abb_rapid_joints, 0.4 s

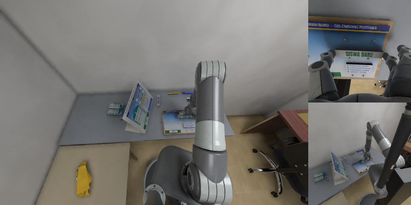R joints -16 58 -13 106 27 23 39, 557 41 54, 0 0 -100, 38 -92 0, 140, tips 0 -83 176, 30 110 167, 0 80 178, -30 110 168. Torso joints 981. Base. Camera 7 180 989, 53 19 -83, 33 -94 0
MoveAbsJ [-15.6,58.1,-12.7,105.8,27.1,23.2,39.0], vmax, fine, tool0;
g_MoveTo 139.9;
Set_thumb [0.0,-83.5,176.3];
Set_index [30.3,110.2,167.4];
Set_middle [0.0,79.7,178.0];
Set_ring [-30.3,110.3,167.6];
Set_torso [981.3];
Set_base [0.0,0.0,0.0];

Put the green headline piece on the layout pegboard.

MoveAbsJ [-15.2,59.2,-12.2,105.1,27.5,22.5,39.0], vmax, fine, tool0;
g_MoveTo 125.1;
Set_thumb [0.0,-80.6,176.9];
Set_index [30.3,110.1,167.4];
Set_middle [0.0,75.0,179.0];
Set_ring [-30.3,109.9,167.8];
Set_base [0.1,0.0,0.0];
